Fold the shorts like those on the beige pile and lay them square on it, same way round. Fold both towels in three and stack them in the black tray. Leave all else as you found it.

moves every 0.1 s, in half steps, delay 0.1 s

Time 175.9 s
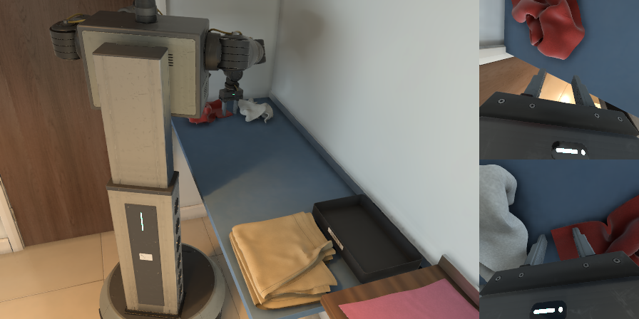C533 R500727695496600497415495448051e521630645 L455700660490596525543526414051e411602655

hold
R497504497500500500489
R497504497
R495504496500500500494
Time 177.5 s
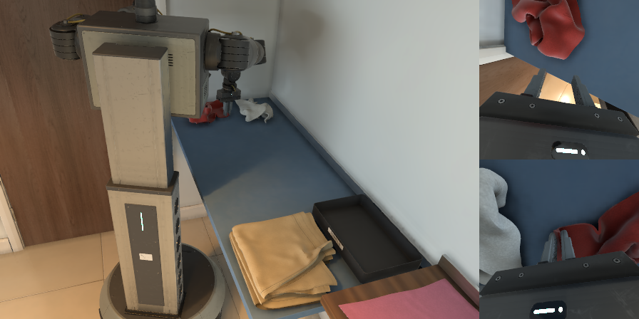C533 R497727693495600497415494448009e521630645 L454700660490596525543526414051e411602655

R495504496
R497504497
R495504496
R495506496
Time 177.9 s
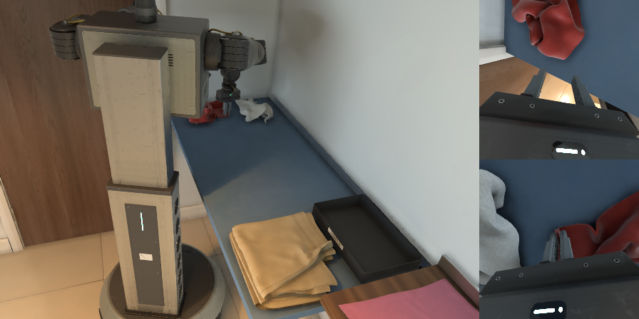C533 R497727693495600497415494448006e522630645 L455700660490596525543526414051e411602655

R497504497
hold
hold
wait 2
R503494497501502498500
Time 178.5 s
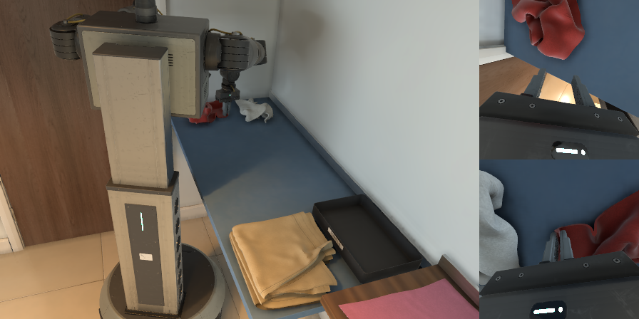C533 R496727692495600497415495448006e522631645 L455700660490596525543526414051e411602655

R505486491503502497500
R513476484504504495490
R517468475502506494500
R526468459502508494500
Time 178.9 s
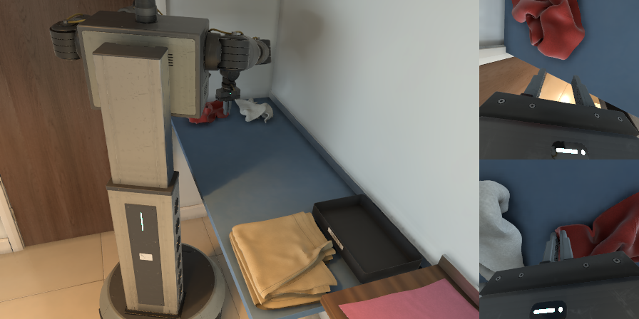C533 R498723690498600499413498450005e526629644 L455700660490596525543526414051e411602655

R529476446501508496500
R533486437501508498500
R533490437500506500500e568488470
R532494436500506500500e561480472
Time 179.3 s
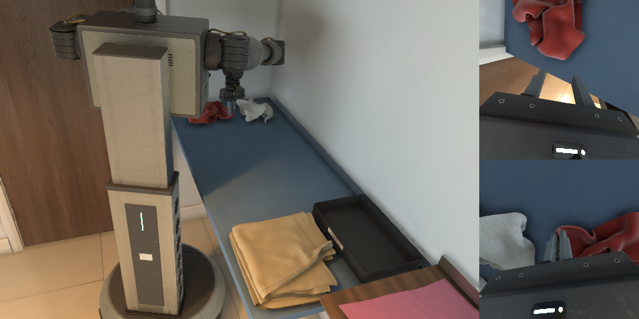C533 R503719680500600501411500455004e540628639 L455700660490596525543526414051e411602655

R530494434497506500500
R529496433497508500500
R529498433
R529500433500506500500e549486468
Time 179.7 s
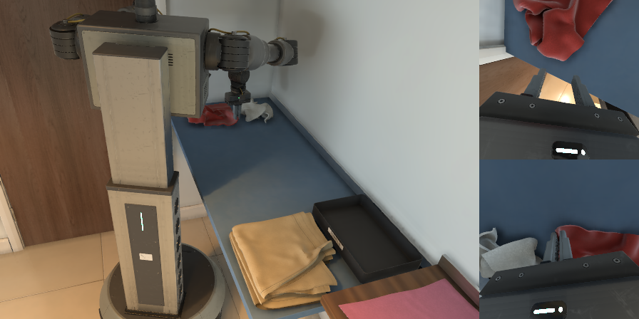C533 R509718667500600500409500459004e552625633 L454700660490596525543526414051e411602655

R530500432e545482470
R529500433500504500500e545486467
R527500435500504500500
R529500433500506500500
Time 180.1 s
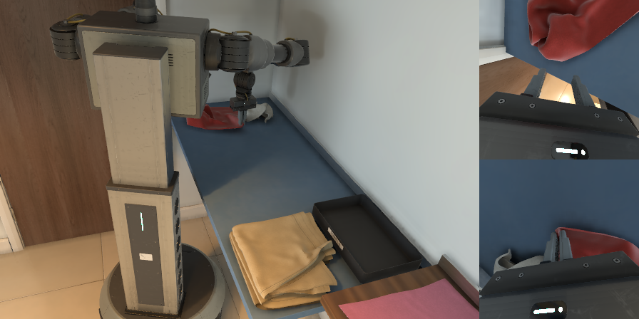C533 R515718653500600501408501461004e561623626 L455700660490596525543526414051e411602655

R529500433
R529500433497504500500
R527500435497504500500
R524500439500504500500
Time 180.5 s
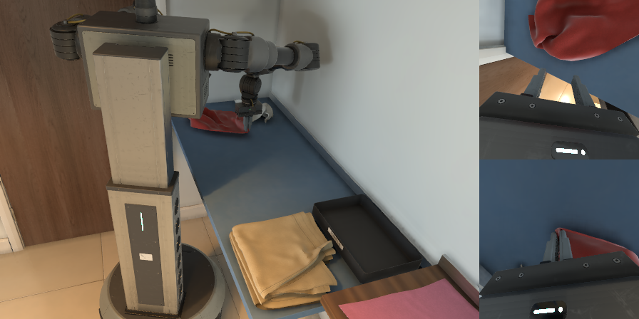C533 R521718640500600500407500464004e570623618 L455700660490596525543526414051e411602655

R519500448500504500500
R514500460
R511500473
R505500484
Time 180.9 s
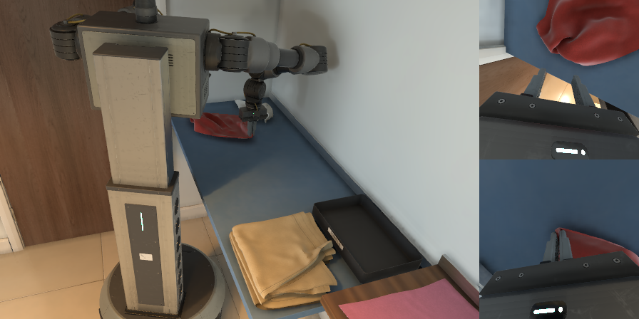C533 R525718630500600500406500465004e575623610 L455700660490596525543526414051e411602655

R502500494
R500500500500502500500
hold
hold
hold
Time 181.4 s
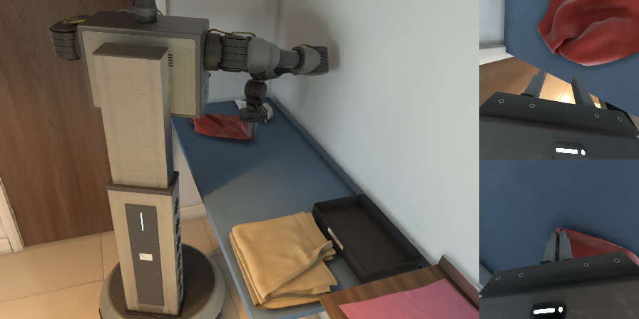C533 R525718629500600500406500466004e576623609 L455700660490596525543526414051e411602655

B497500496
B487500486
B474501471
R502496491 L502496491 B461502456
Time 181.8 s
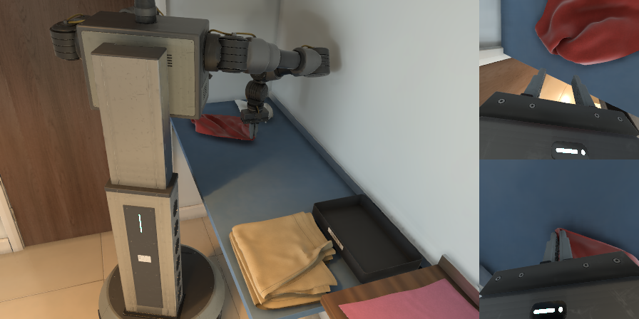C533 R527718624500600499405500468004e577623604 L457701657491597524541526413051e413602654

R503496487 B450503444
R502496488 L503494490 B442503437
B438504433
B439504433
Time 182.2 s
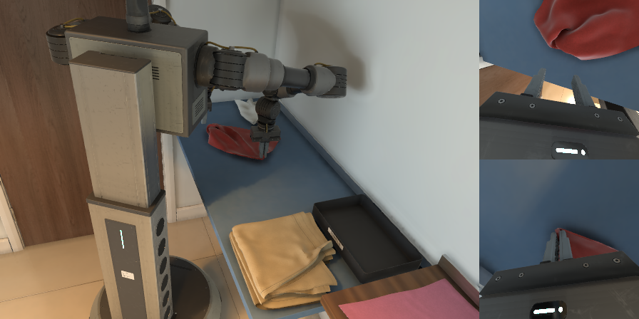C533 R535718583500600500401500485004e581623560 L473700628495596526525526407051e427602635

B441503436
B448503444
B458502453
L499502504 B470501467
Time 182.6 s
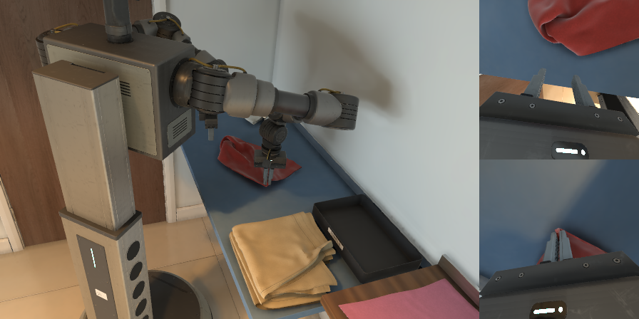C533 R536718540500600501400500504004e576623507 L482699595500596527507527404051e439602610

R499502507 B483501483
R500502510 L500504510
R500502510 L500504510
hold
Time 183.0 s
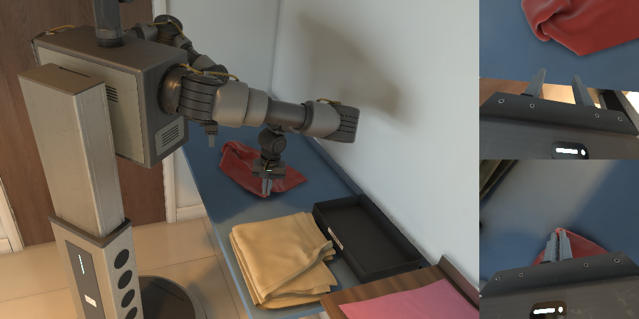C533 R534718530500600500400500508004e572623489 L483700587501596527503527404051e442602601

hold
hold
hold
hold
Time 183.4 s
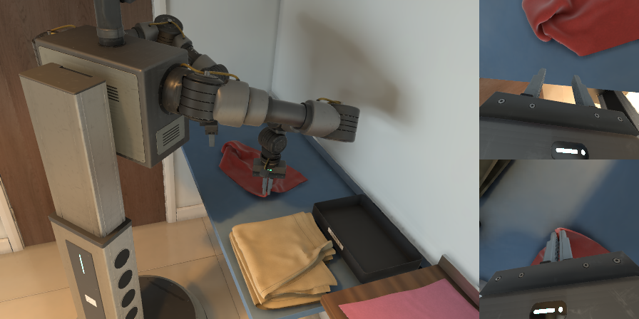C533 R534718530500600500400500508004e572623490 L483700587501596527503526404051e442602601

hold
hold
hold
hold
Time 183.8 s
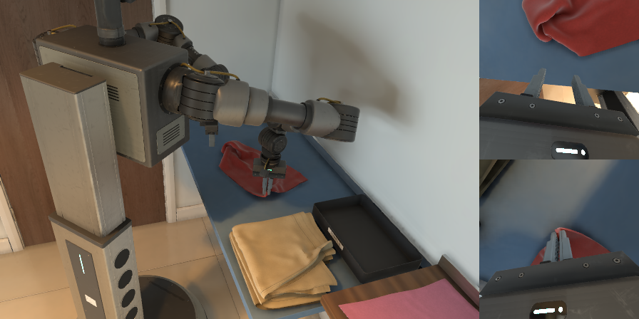C533 R534718530500600500400500508004e572623490 L483700588501596526503526404051e442602601

R499500502
R499500504500500500500 B500500498
R498500506 L501500498 B500500496
R498500506500498500500 L503500497 B500500494
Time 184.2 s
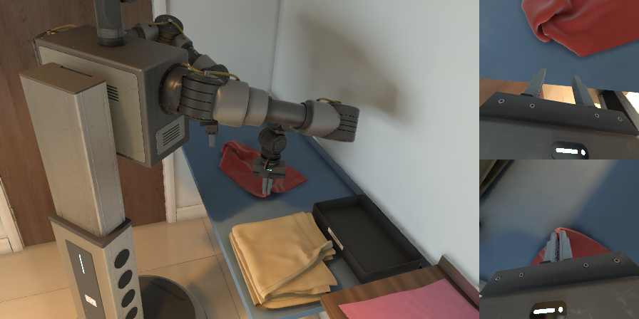C533 R534718530500600500400500509004e572623490 L484700587502596526503526404051e443602601

R498500506 L504500495500502500500 B500500492
R498498509500498500500 L507500495 B500500490
R496498512500498500500 L507500495500502500500 B500500488
R495500516500496500500 L507500495500502500500 B500500487
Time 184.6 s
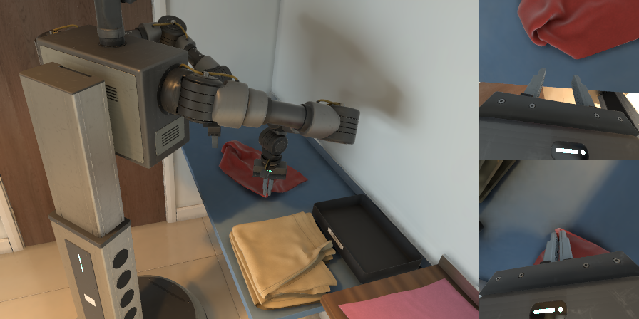C533 R535718529500600500400500510004e572624488 L487700585502596526500526404051e445603600

R492500519500496500500 L505500497 B500500485
R492500522500496500500 L505498497500502500500 B500500483
R493500525500494500500 L504498495500502500500 B500500482
R493500528500494500500 L505500494500502500500 B500500481
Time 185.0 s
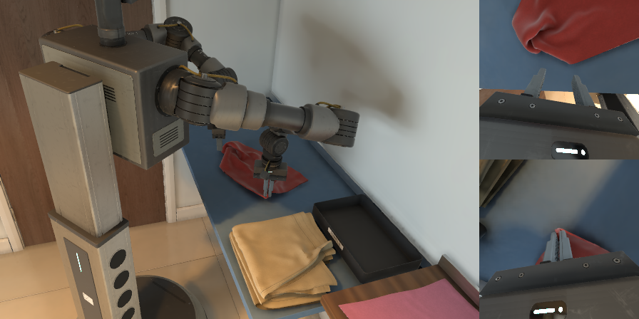C533 R535718527500600500401500511004e571624485 L492700580504596526494526404051e451603598

R490500531500494500500 L504500495500502500500 B500500480
R489500532500492500500 L504500495 B500500479
R489498535500492500500 B500500478
R488498537500492500500 L503500497500502500500 B500500476
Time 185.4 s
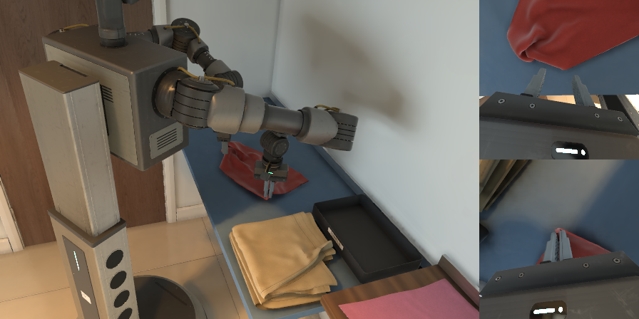C533 R535718526500600500401500512004e569625482 L498700575506596526487526404051e457603594

R488500537500492500500 L503500497 B500500476
R488500540500490500500 L503500497 B500500476
R489500542500490500500 B500500476
R487498544501490498500 B501500476
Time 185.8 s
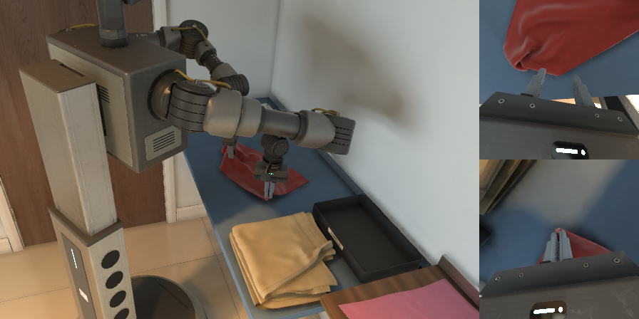C533 R536718525500600500401500512004e567626479 L504700568508596525479526406051e465603590

R486500543501490498500 L500500500 B501500475
R486500543500490500500 B500500476
R487500541500490500500 B500500476
R489498542500490500500e491494546 L499498502 B500500478
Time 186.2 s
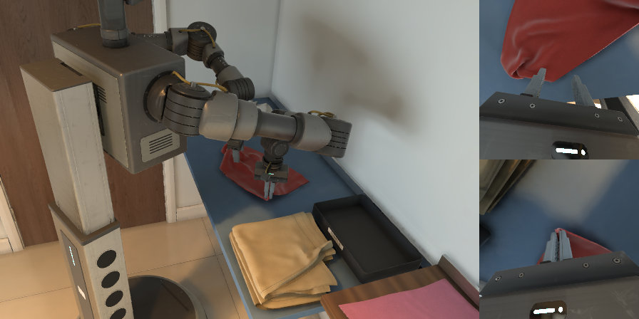C533 R536718525500600500401500513004e564626476 L510700561509596525472526408051e472603586

R487498544500490500500 B500500478
R486500543500492500500 L497500503 B500500479
R487500538500492500500 L497500503 B500500480
R488500537500492500500 L497500503500498500500 B500500481
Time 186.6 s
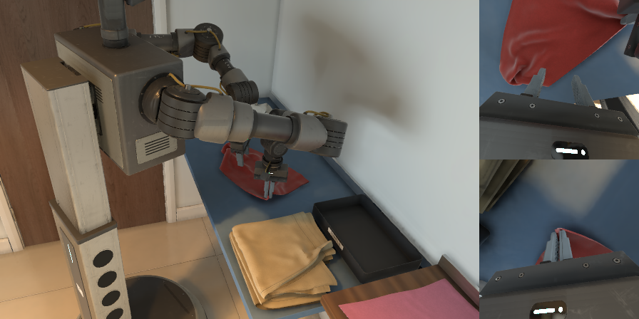C533 R535718526500600500401500513004e561626476 L514700555511596524466526410051e478603583

R491498536500492500500 L497500503 B500500483
R489500535500492500500 L496500505 B500500484
R490500531500492500500 L495500506 B500500486
R490500528500494500500 L495500506500498500500 B500500487
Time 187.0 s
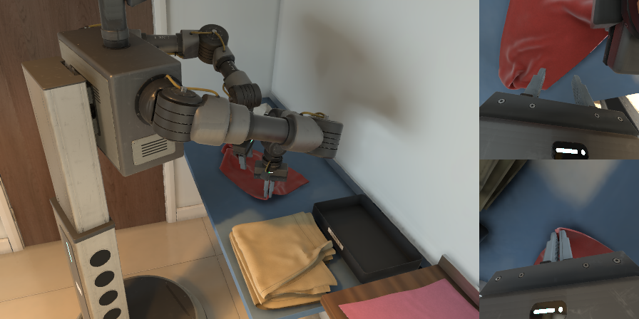C533 R535718526500600500401500512004e558626475 L516700551512596523462526411051e482603580

R491498526501494498500 L496498505 B500500489
R494498523501494498500 L496498505500498500500 B500500491
R494500521 L498500506500498500500 B500500493
R495500516500496500500 L497500507 B500500495
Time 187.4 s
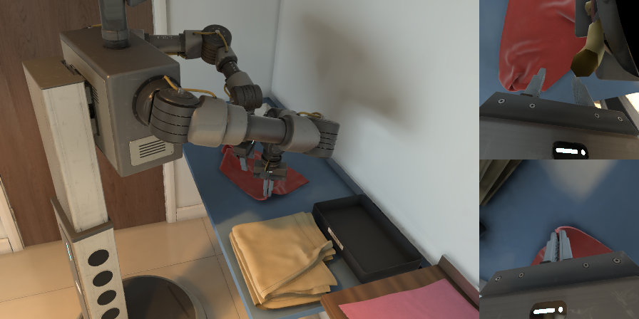C533 R535718528500600500401500510004e556626476 L517700549513596523461526412051e485603579

R496500515 L495500509500498500500
R496500512500498500500 L495500509 B500500499
R497500510 L495500506500498500500
hold
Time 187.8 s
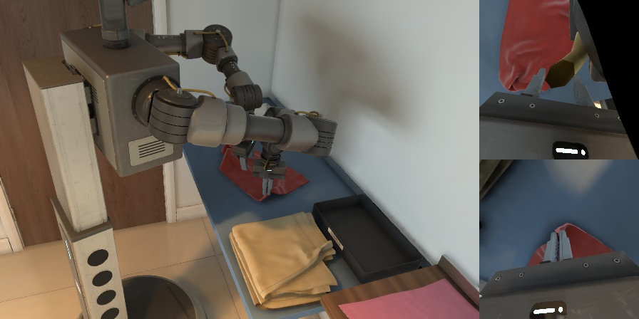C533 R534718530500600500400500509004e555627477 L517700550512596523461526412051e486603580

R500500503500500500500 L499500502
hold
hold
L499500502
R498500499500502500500 L497500510497504500500
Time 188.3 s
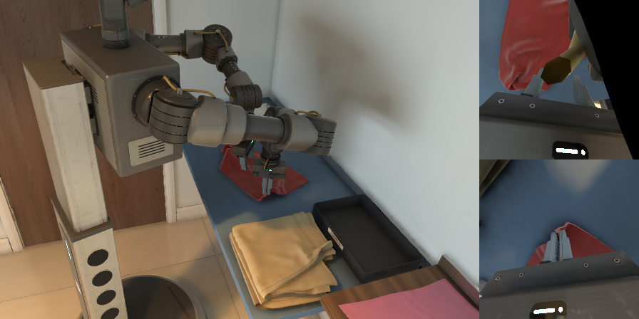C533 R534718530500600500400500509004e554627478 L517700550512596523462526412051e485603580

R500498497500506500500e503490500 L494500521496508502500
R499498494500510500500e504484501 L489498535492514504500
R499498494500512500500e504484501 L486500545489518504500
R499498492500516500500 L482500560488524506500
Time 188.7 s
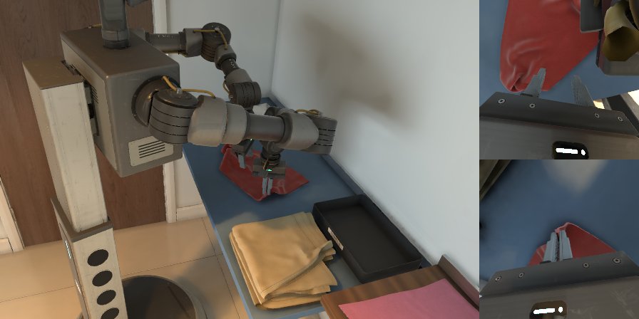C533 R534718530500600500401500512004e555625478 L516700553512597520457523413051e484602586

R499498492500518500500 L481500567485528506500
R500498490500518500500 L480500572484530507500
R499498492499518502500e503492497 L479500573482530506500
R499498492499520502500e504484498 L479500573482530506500
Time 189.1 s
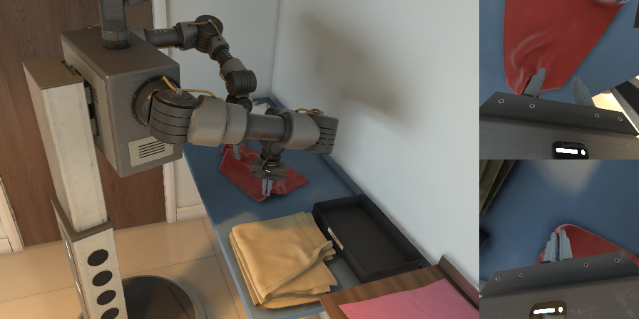C533 R534718528500600500403500523004e555624477 L512700566511599508441513421051e476601604

R498498493500520500500 L481500575484530507500
R498500490500518500500 L483500574488532506500
R499500492500516500500e502498494 L485500573492534504500e459486544
R499500492500514500500 L486500571497534503500
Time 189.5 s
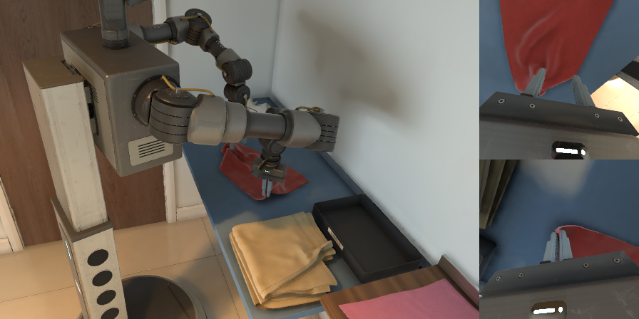C533 R534717526500600500406500535004e556623476 L508700581507600496425502434051e465600619

R499500492500514500500 L486502574502536501500
R498500493500514500500 L488504572503536503500
R498500493500512500500 L489506574504536501500
R498500493500512500500 L490506572504536501500
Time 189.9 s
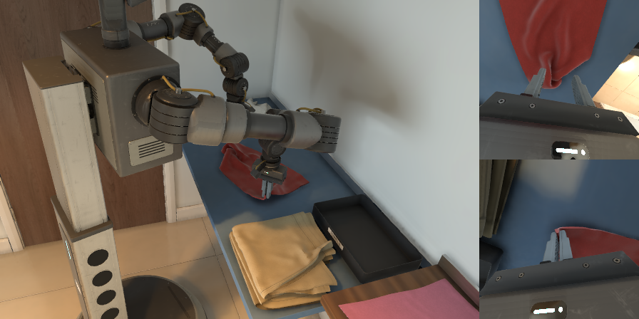C533 R534717525500600500410500544004e556623475 L506701596504600494411501454051e459597625

R498500493500512500500 L490508572504538501500
R498500493500512500500 L493508572504538501500
R498500493500512500500 L493510572503536500500e482506516
R499500494500512500500 L494512570503536500500e483514515
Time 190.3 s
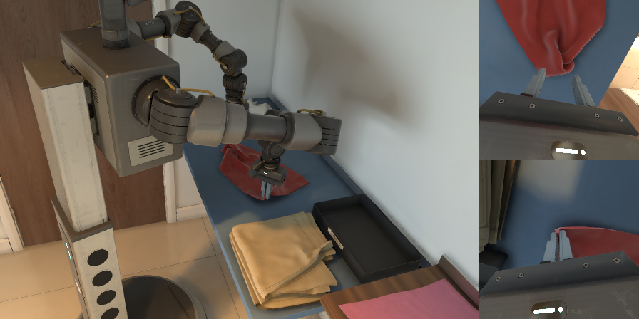C533 R533717524500600500414500551004e556623474 L504702610502600496402501479051e455596629

R499498494500512500500 L494514570504536501500e483524517
R499498494500512500500 L496514569504536501500
R499500494500512500500 L497514567504536501500e492520506
R498500496500512500500 L499512558504532501500e495520506
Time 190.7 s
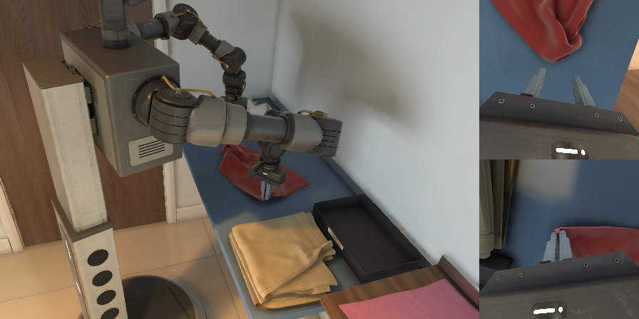C533 R533717522500600500418500558004e557624472 L503705624501600498400501504051e452600631

R498500496500510500500e500498500 L498510550503528500500e492520506
R497500497500508500500 L500508538503522500500e495518503
L500504528503514500500e499512502
L500508513502508501500
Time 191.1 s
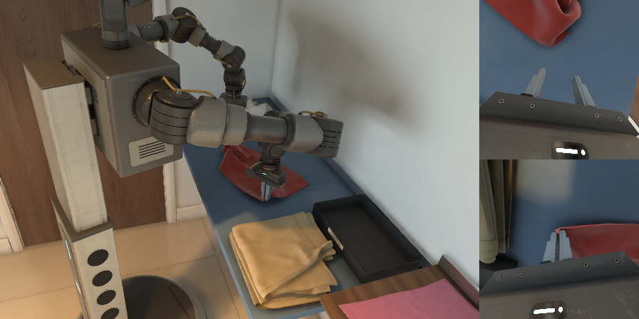C533 R533717522500600500423500563004e557623472 L503706635500600499403500523051e451603632

R501498498500502500500 L502500504
hold
hold
L500498500
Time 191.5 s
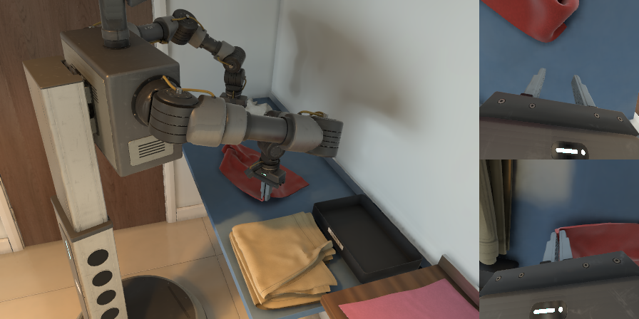C533 R533717522500600500423500564004e557624472 L503707636500600500404500527051e451605632

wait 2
R499500502 B500500499
L503500497 B500500498
R500500503 L505500497 B500500496
R500500503500498500500 L507500495500502500500 B500500494
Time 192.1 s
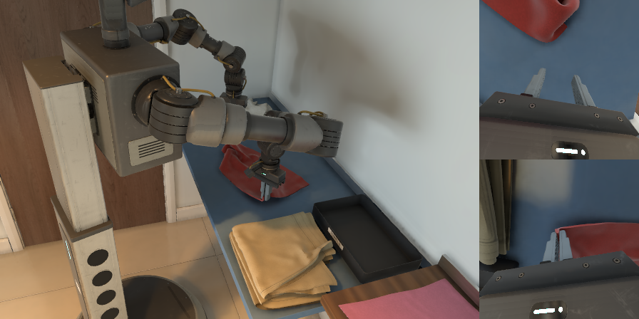C533 R533717522500600500423500564004e557624472 L504707636500600500404500527051e452605632

R499500504 L507500495 B500500493
R497500507500498500500 L507500495 B500500492
R496500512500498500500 L507500495 B500500490
R496500515500498500500 L507500495500502500500 B500500488
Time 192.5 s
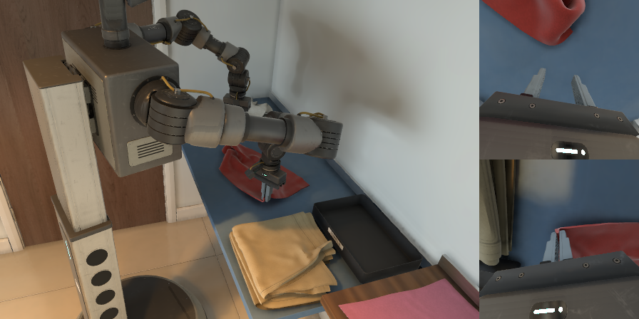C533 R533717520500600500424500565004e556624470 L508707633500600500405500530051e456605630

R497500516500496500500 L507500495 B500500487
R496500517500496500500 L507498495 B500500486
R495498522500496500500 L505498497 B500500485
R494498523500494500500 L505500497 B500500484
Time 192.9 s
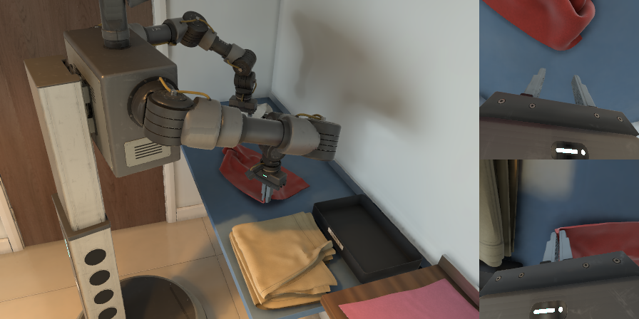C533 R533718519500600500425500566004e554624468 L514707629500600500406500534051e462605627

R494500526500494500500 L505500497500502500500 B500500483
R493500528500494500500 L504500495 B500500482
R492500529500494500500 L507500495 B500500480
R493500531500494500500 L507500495 B500500479
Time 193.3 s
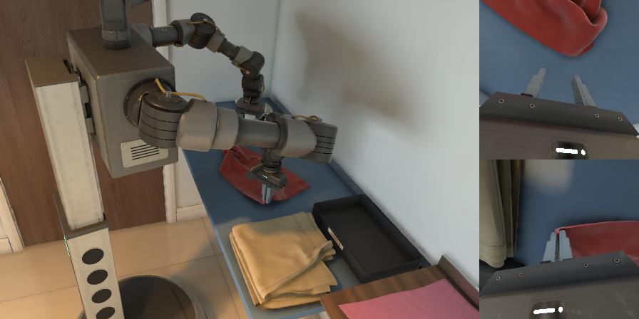C533 R534717518500600500425500566004e552624466 L522707623500600500408500540051e470605624

R493500533500492500500 L505500494500502500500 B500500478
R492500535500492500500 B500500478
R490498538501490498500 L503500497 B500500478
R491498539501490498500 B500500477
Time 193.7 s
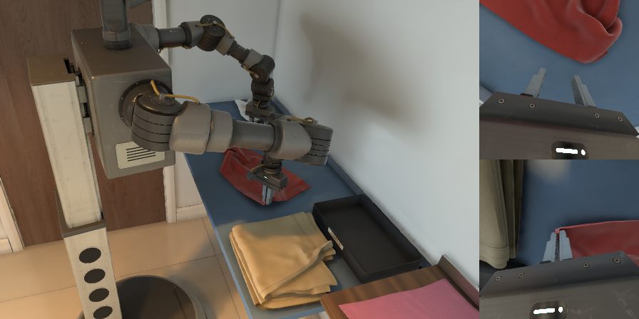C533 R534718517500600500426500567004e548624464 L531707615500600500411500546051e479605619

R491498539500492500500 L503498497 B500500476
R491500539500492500500 L503498497 B500500476
R490500541500490500500 B500500476
R490500541500490500500e489494542 L501500498 B500500475
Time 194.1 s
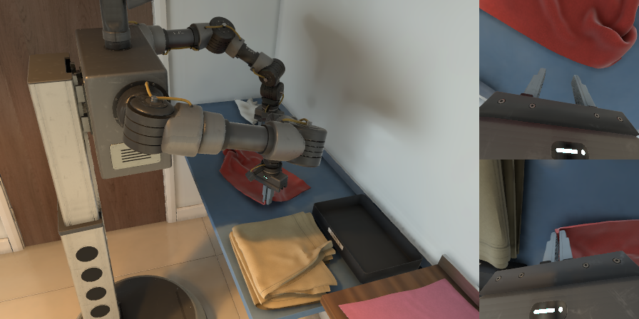C533 R534717517500600500426500568004e544624462 L540707606500600500415500553051e488605614

R489500542500490500500e489492542 B500500475
R490500544500490500500 L500500497 B500500475
R490500544500490500500 B500500476
R492498542501490498500 L500500500 B500500476
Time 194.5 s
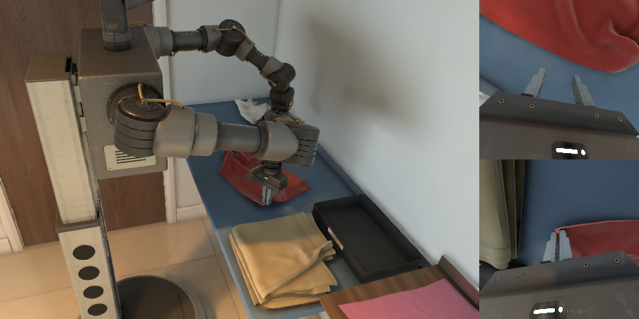C533 R534718516500600500426500567004e539624462 L548707596500600500419500559051e497606608

R489500542501490498500 B500500475
R490500541500490500500 B500500476
R490500541500490500500 B500500476
R492498542500490500500 L499500502 B500500477
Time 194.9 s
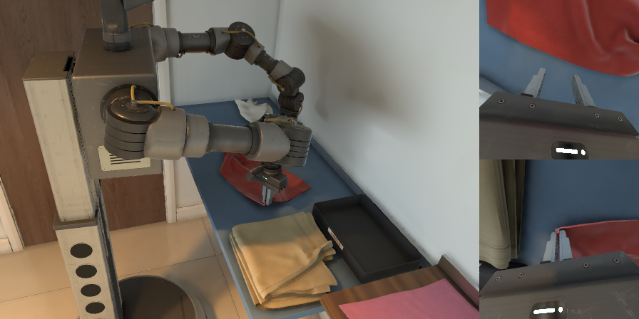C533 R534717516500600500426500568004e534624461 L556707586500600500424500565051e505606601

R490500544500490500500 L497500503 B500500478
R490500541500492500500 L497498503 B500500478
R491500539500492500500 L497498503 B500500479
R493498538500492500500 L497498503 B500500480
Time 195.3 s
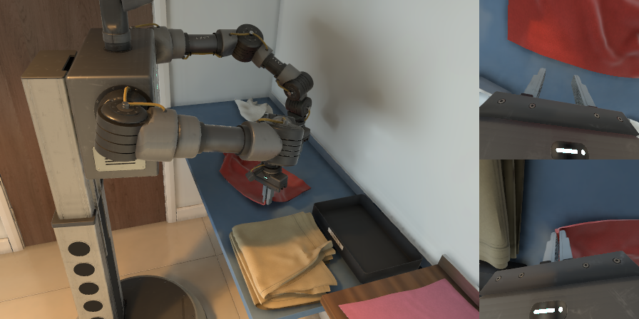C533 R534717517500600500426500567004e529624462 L561707577500600500428500570051e512606596

R491500536500490500500 L496500505 B500500481
R491500536501492498500 B500500482
R491500534501492498500 L496500505498498499500 B500500483
R492500532500492500500 L496500505 B500500484
